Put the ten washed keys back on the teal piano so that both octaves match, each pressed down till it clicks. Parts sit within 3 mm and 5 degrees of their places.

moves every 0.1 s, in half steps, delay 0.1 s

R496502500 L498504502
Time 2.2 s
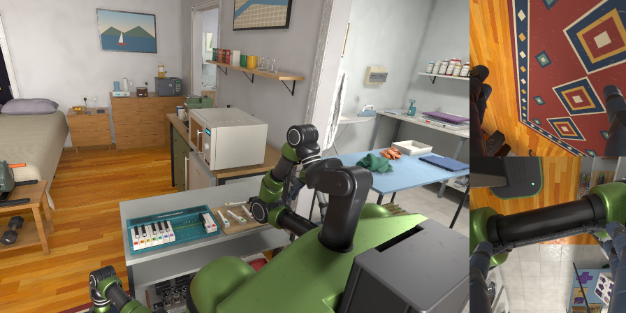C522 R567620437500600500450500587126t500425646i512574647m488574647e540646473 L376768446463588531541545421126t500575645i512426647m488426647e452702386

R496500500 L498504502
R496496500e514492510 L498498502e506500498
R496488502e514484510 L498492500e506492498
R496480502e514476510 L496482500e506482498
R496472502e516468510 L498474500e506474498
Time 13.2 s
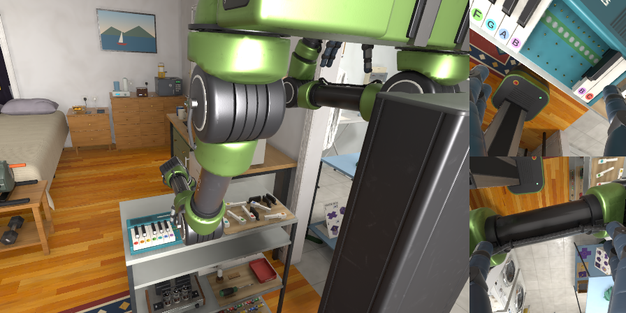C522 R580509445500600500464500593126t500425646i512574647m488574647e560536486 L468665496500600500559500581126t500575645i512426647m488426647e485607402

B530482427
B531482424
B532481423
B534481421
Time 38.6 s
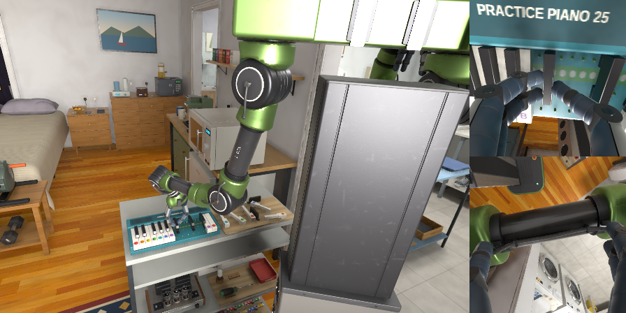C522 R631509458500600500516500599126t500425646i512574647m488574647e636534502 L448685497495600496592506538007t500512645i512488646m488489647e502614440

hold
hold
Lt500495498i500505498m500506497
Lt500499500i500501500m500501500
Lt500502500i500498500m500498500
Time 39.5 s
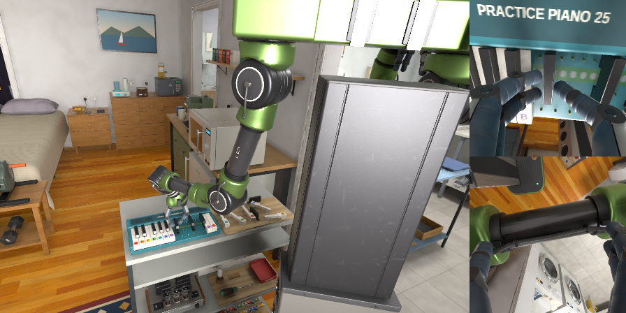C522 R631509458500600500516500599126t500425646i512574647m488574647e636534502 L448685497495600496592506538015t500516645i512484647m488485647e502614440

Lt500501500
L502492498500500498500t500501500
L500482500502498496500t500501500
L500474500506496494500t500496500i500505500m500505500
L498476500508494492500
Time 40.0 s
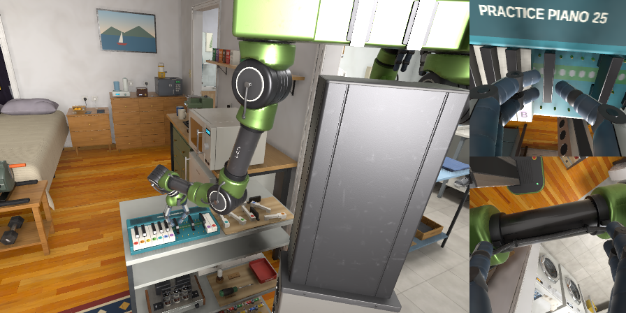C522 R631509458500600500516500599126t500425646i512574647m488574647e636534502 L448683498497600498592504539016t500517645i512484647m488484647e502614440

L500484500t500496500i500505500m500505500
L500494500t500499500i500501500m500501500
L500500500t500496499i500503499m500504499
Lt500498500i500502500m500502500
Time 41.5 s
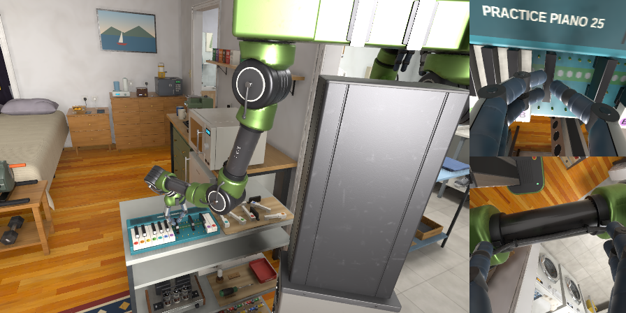C522 R631509457500600500516500599126t500425646i512574647m488574647e636534502 L448683498500600501591499541004t500511645i512490647m488490646e501614440

Lm500500501
hold
hold
L502500498
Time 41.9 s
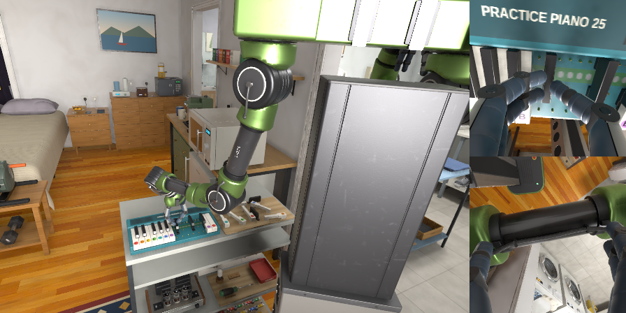C522 R631509457500600500516500599126t500425646i512574647m488574647e636535502 L448684498500600501591500541004t500511645i512490647m488489647e500614440

L502488498m500501500
L502484498m500502500
L504484498t500505500i500496499m500498499
L512484500502508502500t500512500i500488500m500489500
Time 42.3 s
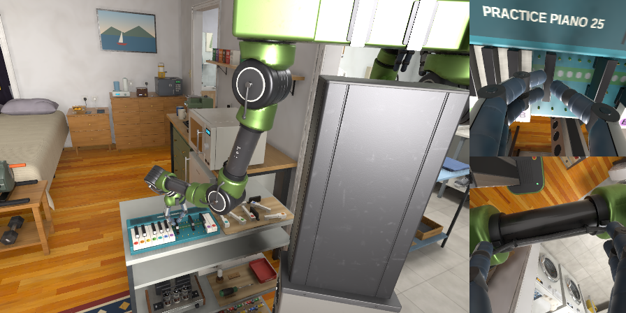C522 R631509458500600500516500599126t500425646i512574647m488574647e636534502 L448682498500600501591499541004t500511646i512490647m488490647e501614440

L524484504506520506500t500511500i500489500m500489500
L546484510514540516500
L568488519522560524500
L592492529522584528500
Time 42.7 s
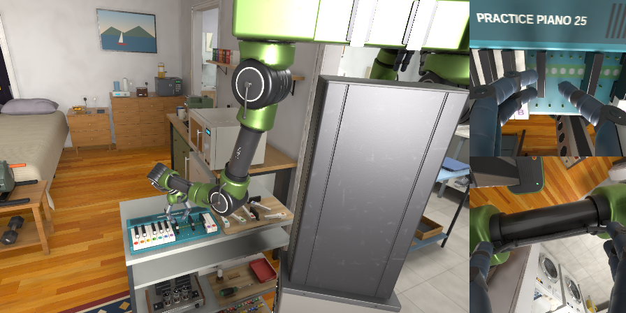C522 R631509457500600500516500599126t500425646i512574647m488574647e636534502 L454680500493599508597505522026t500522646i512479647m488479647e507615437

L608494537518600530500
L616494541514610532500
L620494541512614532500
L620494541508616530500
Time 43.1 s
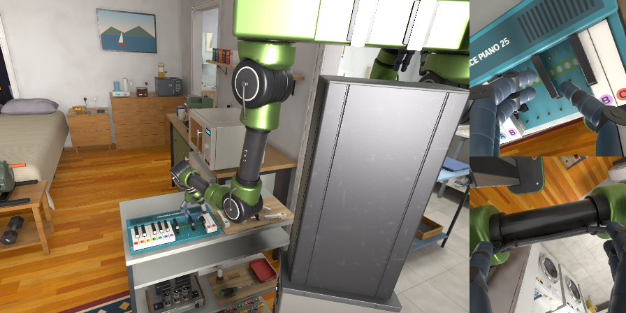C522 R631509458500600500516500599126t500425646i512574647m488574647e636534502 L470679506485596523593521470027t500523646i512479647m488479647e517617430

L620496543506616530500
L618496543502616530500
L618496543498616530500
L618498543496616530500
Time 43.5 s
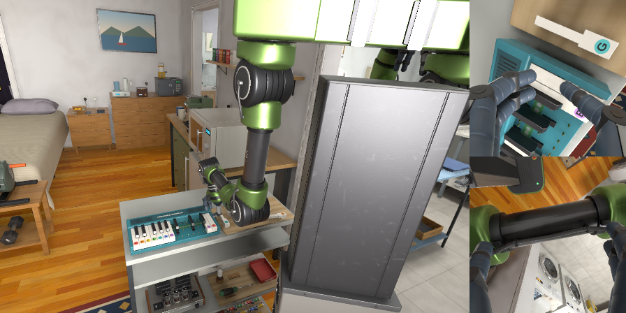C522 R631509457500600500516500599126t500425646i512574647m488574647e636534502 L491678514488593535547537420027t500523646i512479647m488479647e519617427

L618498545492614528500
L618500545488612526500
L618500547484612526500
L618502547480612524500
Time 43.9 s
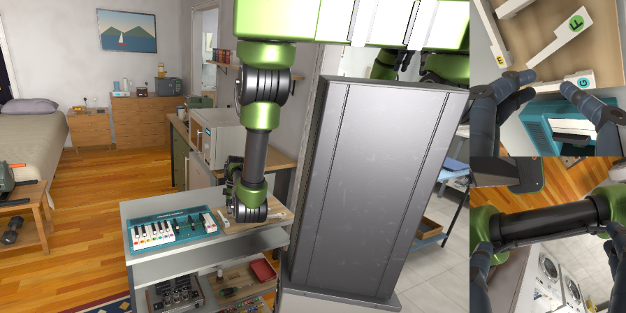C522 R631509457500600500516500599126t500425646i512574647m488574647e636534502 L512678522497593535479534408027t500523646i512479647m488479647e520616433

L616502547474610522500
L606506543466598518500
L592508537460584516500
L568512527460560510500
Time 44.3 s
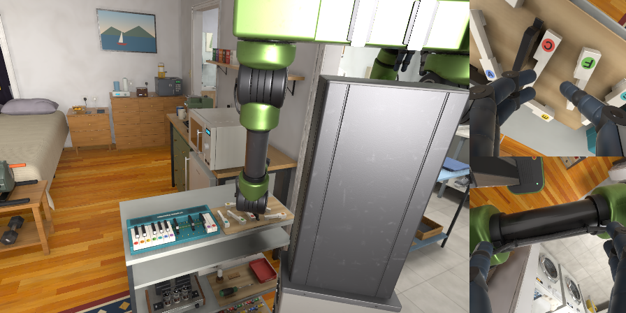C522 R631509457500600500516500599126t500425646i512574647m488574647e636534502 L531679530502598519425514436027t500523646i512479647m488479647e525614448

L544514516466540508500
L522512508478522504500
L508508502
hold
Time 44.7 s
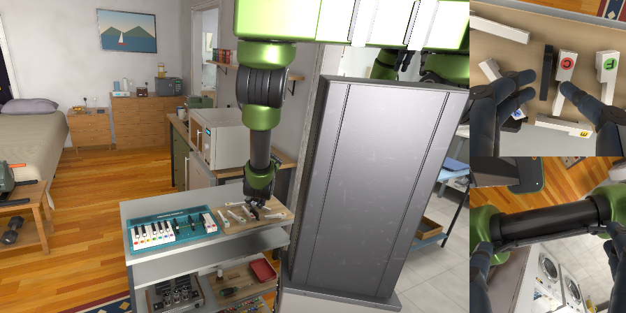C522 R631509458500600500516500599126t500425646i512574647m488574647e636534502 L539682532500600500411499455027t500523646i512479647m488479647e530610459

hold
hold
hold
hold
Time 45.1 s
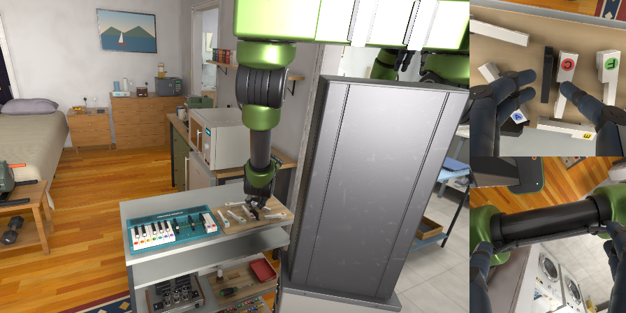C522 R631509457500600500516500599126t500425646i512574647m488574647e636534502 L539682532500600500411500455027t500523646i512479647m488479647e530610459

L500508500
L500516502
L500522502502498498500
L500524502t500496500i500504500m500504500
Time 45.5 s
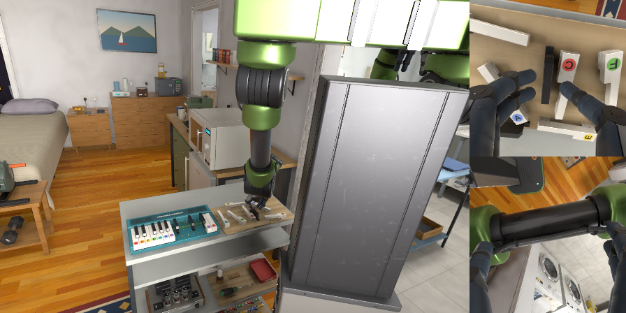C522 R631509458500600500516500599126t500425646i512574647m488574647e636534502 L539684533500600500411500455027t500523646i512479647m488479647e530610460

L498522500t500497499i500502499m500503499
L498518498500500500500t500493498i500506498m500506498
Lt500498500i500502500m500502500
Lt500495498i500504499m500504499
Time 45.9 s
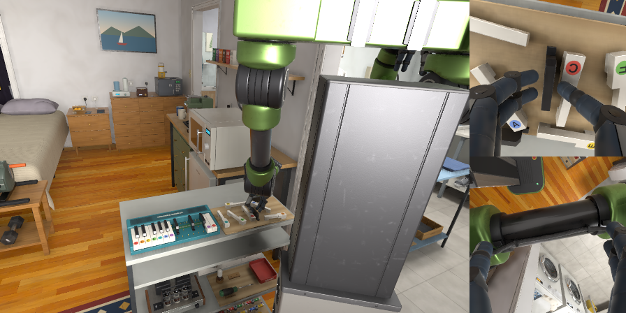C522 R631509457500600500516500599126t500425646i512574647m488574647e636534502 L539688533501600500411501454018t500518644i512483646m488483646e530610461

Lt500501501i500499501m500499501
Lt500497499i500502499m500503499
Lt500494498i500505498m500506498
L500500498t500490496i500508497m500509497
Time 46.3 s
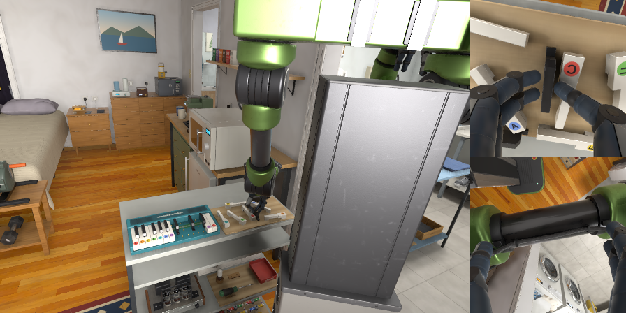C522 R631509457500600500516500599126t500425646i512574647m488574647e636534502 L539688533500600500411500454014t500515644i512484646m488485646e530610461

Li500507498
Lt500493498
hold
Li500506498m500506498
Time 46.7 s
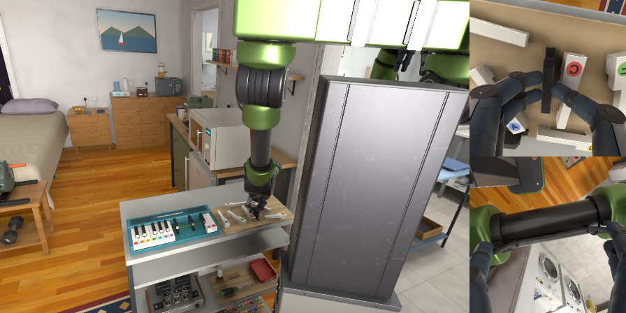C522 R631509457500600500516500599126t500425646i512574647m488574647e636534502 L539688533500600500411500454008t500512643i512487645m488487645e530610461

Lt500493498i500507498m500507498
hold
hold
L500488498
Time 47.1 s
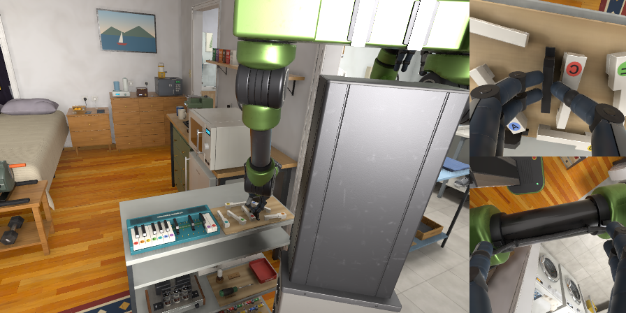C522 R631509457500600500516500599126t500425646i512574647m488574647e636534502 L539688533500600500411501454008t500512643i512487645m488488645e530610461

L500472498t500492497i500507498m500507498
L500448498506500500500
L498432496512500498500
L488424490524502496500
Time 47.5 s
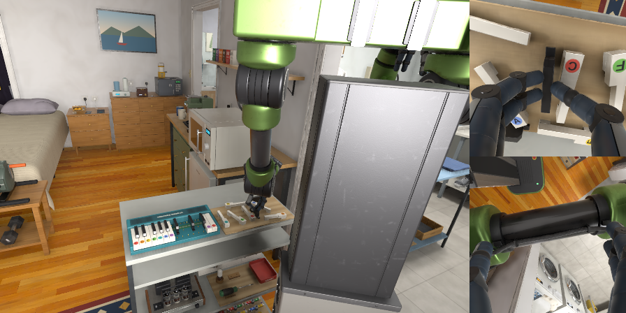C522 R631509458500600500516500599126t500425646i512574647m488574647e636534502 L539683533501600502411501454008t500512644i512487645m488488646e529611457

L472428484530502496500
L446448474520504498500
L418472465506506502500
L390492457492508504500
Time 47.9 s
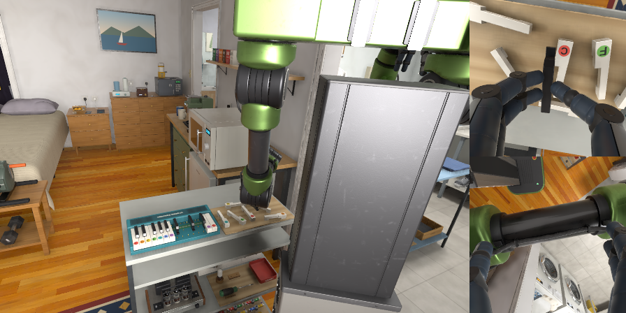C522 R631509457500600500516500599126t500425646i512574647m488574647e636534502 L533672531503599515410509457008t500512644i512487646m488488646e524615445

L368500449488508504500
L355502443486506502500
L349502439486504500500
L349502439488504498500
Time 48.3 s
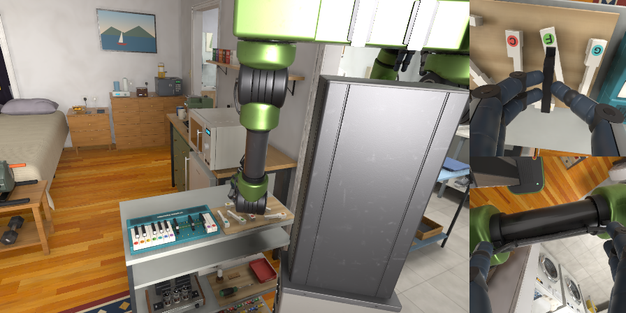C522 R631509458500600500516500599126t500425646i512574647m488574647e636534502 L510672523502600508409505460008t500512644i512487646m488488646e520616437

L351502439490502498500t500491497i500508497m500508497
L355502439
L365500443498502500500
L388502453
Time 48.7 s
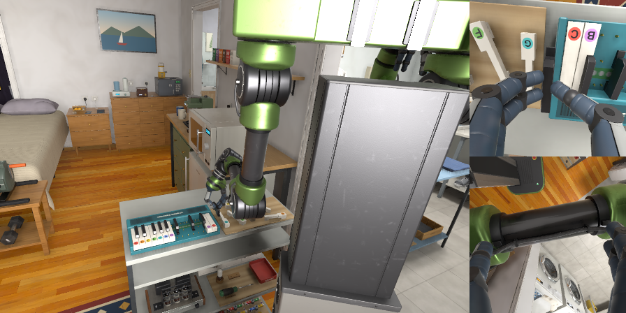C522 R631509457500600500516500599126t500425646i512574647m488574647e636534502 L485672513505600503408505461008t500512644i512487646m488488646e518616433

L414506463
L446512476
L472516486
L490514494
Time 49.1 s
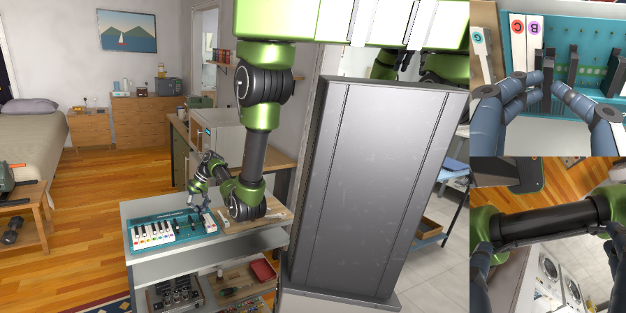C522 R631509457500600500516500599126t500425646i512574647m488574647e636534502 L471674507505600503408506462008t500512644i512487646m488488646e517617432

L496510498500500500500
hold
L500502498
hold
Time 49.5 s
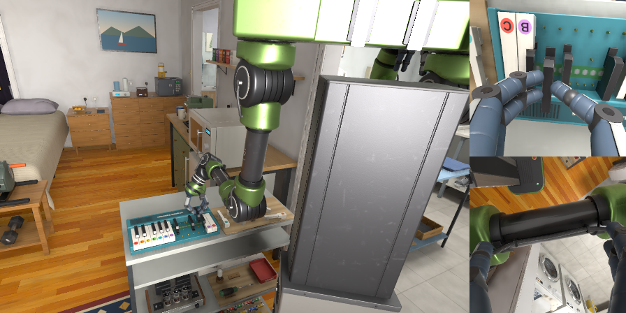C522 R631509458500600500516500599126t500425646i512574647m488574647e636534502 L470675507505600503408506462008t500512644i512487646m488488646e517616432

hold
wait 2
L502502500
L502508500
L502514500
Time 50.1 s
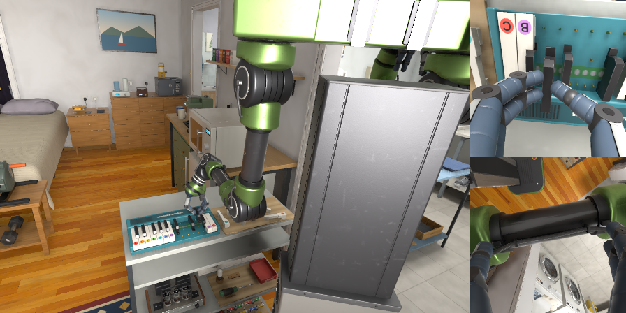C522 R631509457500600500516500599126t500425646i512574647m488574647e636534502 L470676507505600503408505462008t500512644i512487646m488488646e517616432

L502520498
L500522498
L500522496
L500520496
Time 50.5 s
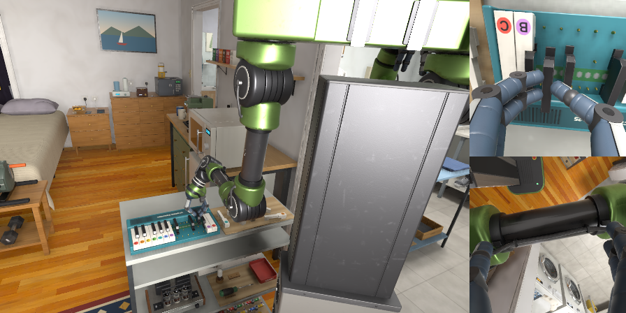C522 R631509458500600500516500599126t500425646i512574647m488574647e636534502 L470680507505600503408505462008t500512644i512487646m488488646e517616433

L500514498
L500508498
hold
hold
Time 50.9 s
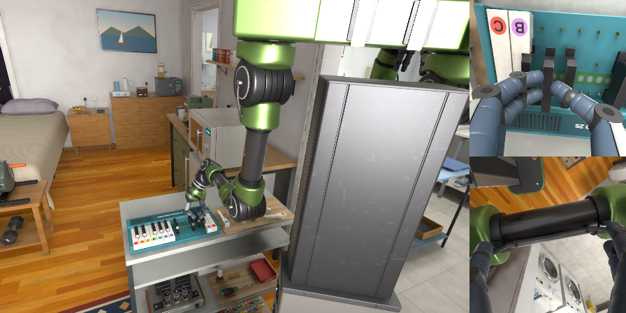C522 R631509457500600500516500599126t500425646i512574647m488574647e636534502 L470682507505600503408506462008t500512644i512487646m488488646e517616433

hold
L502498498502500498500
Lt500493497i500506498m500506498
Lt500498499i500502499m500502499
Lt500501500i500499500m500499500
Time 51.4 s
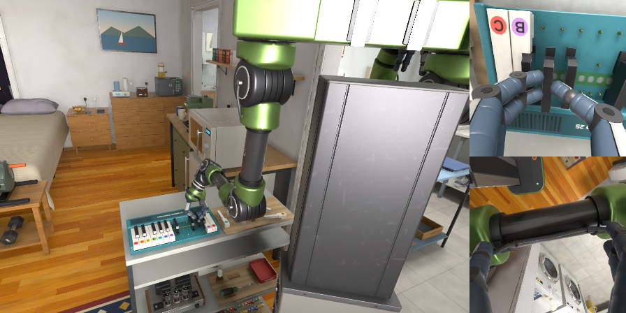C522 R631509457500600500516500599126t500425646i512574647m488574647e636534502 L470682507506600503408507462008t500512644i512487646m488487646e517616432

Lt500502500i500498500m500498500
Lt500503500i500497500m500497500
Lt500502500
Li500499500
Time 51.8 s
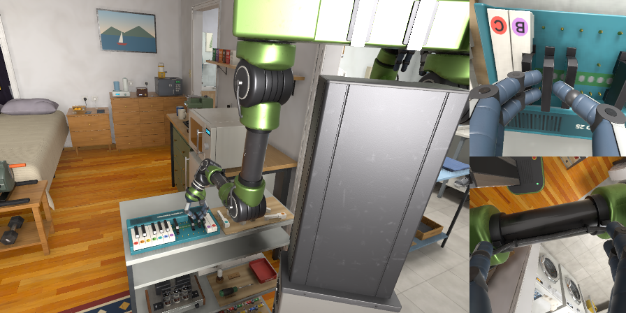C522 R631509458500600500516500599126t500425646i512574647m488574647e636534502 L470682507506600503408507462014t500515644i512484646m488485646e517616432

Lt500502500i500499500m500498500
Lt500503501
L500496498t500503501i500498500
Li500499501m500499501
L500494500498500502500i500499501
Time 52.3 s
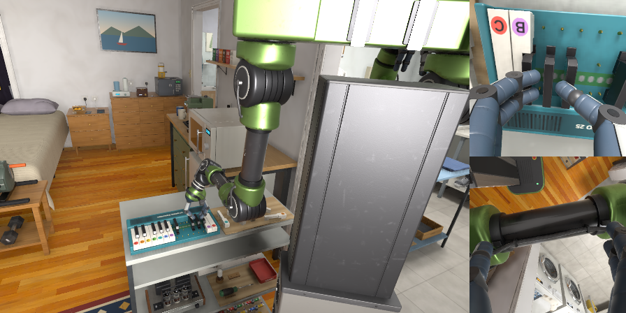C522 R631509457500600500516500599126t500425646i512574647m488574647e636534502 L470682507506600503408507462019t500518645i512483646m488483646e517616432

L502494500496498506500t500497501i500503501m500503501
L502492502494496508500t500496500i500505500m500505500
L502492502494494510500t500496500i500505500m500506500
L502496502t500495500i500506500m500506500
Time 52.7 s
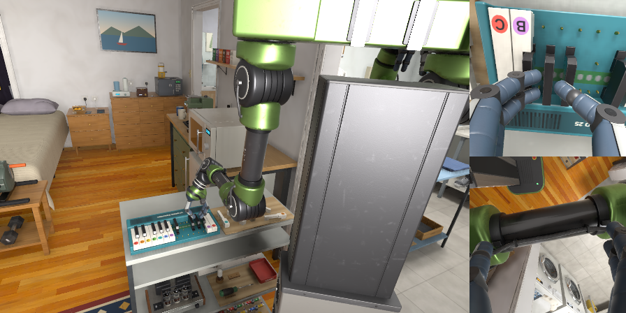C522 R631509457500600500516500599126t500425646i512574647m488574647e636534502 L470681507502600501408502460012t500515645i512486647m488486647e517616434

L500502500t500497499i500502499m500503499
L500504498t500497500i500503500m500502500
Lt500497499i500503499m500504499
Lt500493497i500506498m500507498
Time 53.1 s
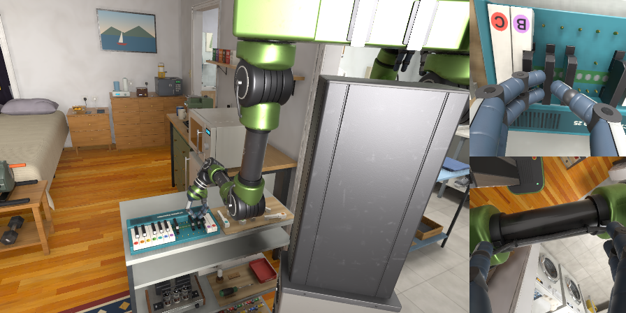C522 R631509458500600500516500599126t500425646i512574647m488574647e636534502 L470681507500600500409500459005t500511645i512490646m488490647e517616434

Lt500499500i500501500m500502500
Lt500502501m500498500
Lm500496501
L500500498t500502501i500498501
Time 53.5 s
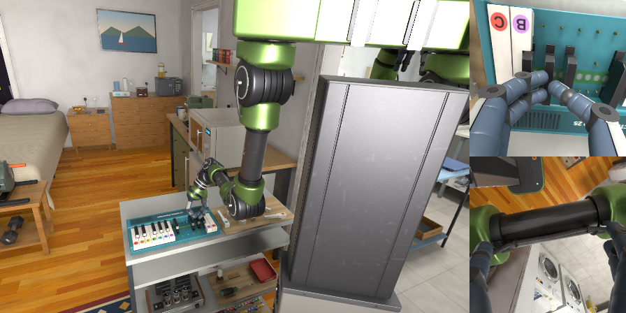C522 R631509457500600500516500599126t500425646i512574647m488574647e636534502 L470681507500600500409500459003t500511645i512491646m488491646e517616434

L500504498498500500500
L500508498
L500512498
L500514498
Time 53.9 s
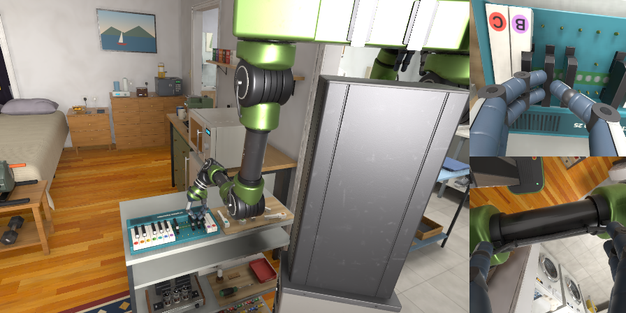C522 R631509457500600500516500599126t500425646i512574647m488574647e636534502 L470683508500600499409500459004t500511645i512490647m488490646e516616435

L502516498
L502516498
hold
Lm500499501
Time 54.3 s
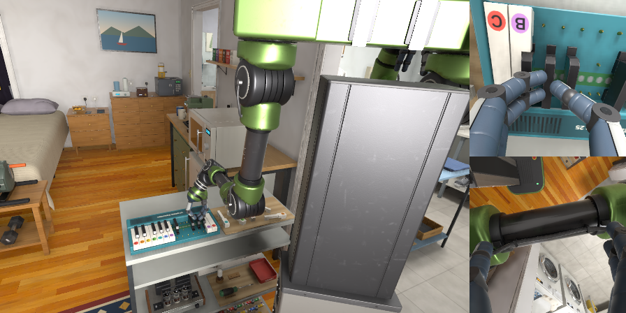C522 R632509457500600500516500599126t500425646i512574647m488574647e636534502 L470684508500600499409500459004t500511645i512490646m488491646e516616435

hold
hold
hold
L500498496m500499501
L500488496t500499501
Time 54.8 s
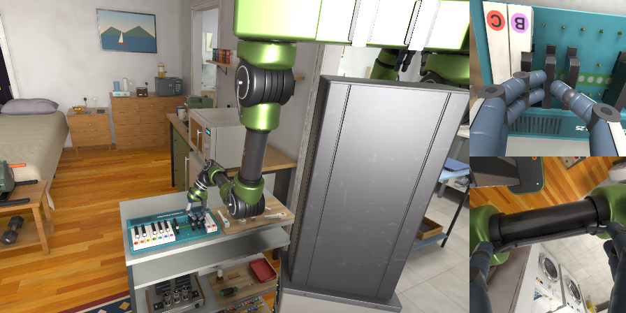C522 R631509457500600500516500599126t500425646i512574647m488574647e636535502 L470684508500600499409500459006t500512645i512489647m488489647e516616435

L500484496
L500484498t500504501i500496500m500496500
L508484504500506500500t500511500i500489500m500490500
L520484512500514500500
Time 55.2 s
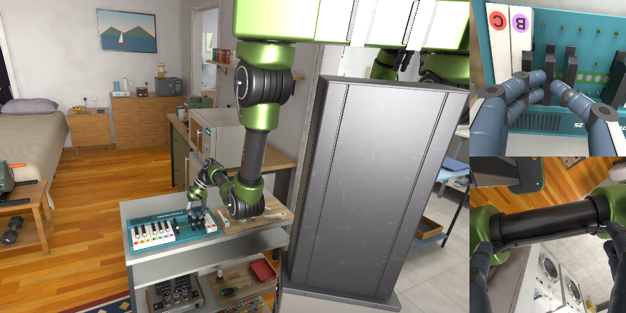C522 R631509458500600500516500599126t500425646i512574647m488574647e636534502 L470682508500600499409500459009t500513646i512488647m488487647e517616435

L540488528500528500500t500507499
L560492545502542500500
L579496563502556500500
L595498577502566500500
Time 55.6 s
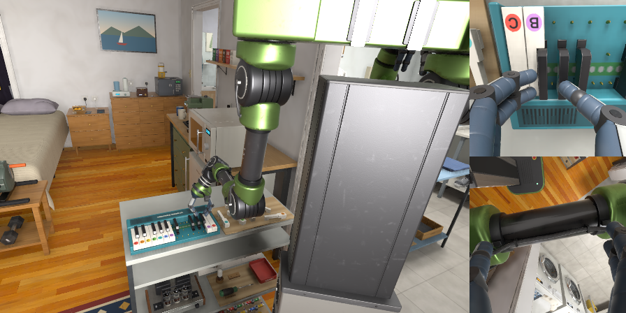C522 R631509457500600500516500599126t500425646i512574647m488574647e636534502 L477680513500600499403500476026t500522646i512479647m488479647e518616435

L605498585500572500500
L609498585500574498500
L609498585502572498500m500500499
L609498587502572498500
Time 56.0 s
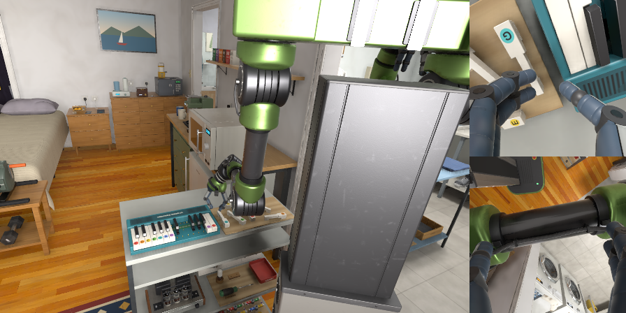C522 R631509458500600500516500599126t500425646i512574647m488574647e636534502 L495680528499600498402500518027t500522645i512478647m488479647e519616440

L609498587502570498500
L609498587502568498500
L609498587502566498500
L609498587502564498500
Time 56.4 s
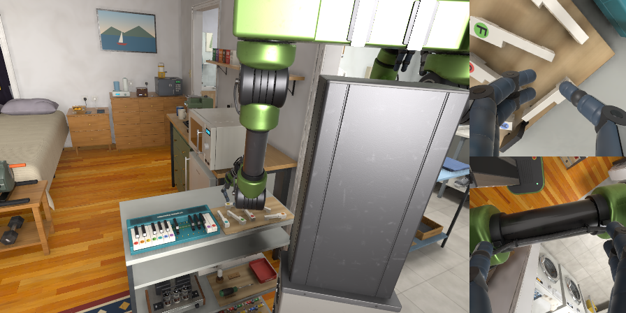C522 R631509457500600500516500599126t500425646i512574647m488574647e636534502 L514680543499600499418500557027t500522645i512478647m488479646e522614449

L609498587502562498500
L607498585502560498500
L597500577502552498500
L581502565502544498500
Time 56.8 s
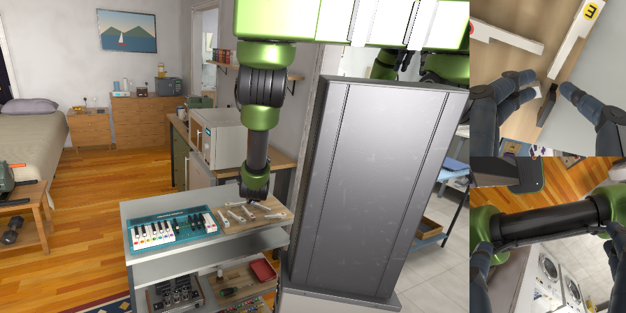C522 R631509458500600500516500599126t500425646i512574647m488574647e636534502 L533680558499600499444500583027t500522645i512478647m488479646e527610461

L560506547502532498500
L540510530502522498500
L520510514
L508508504
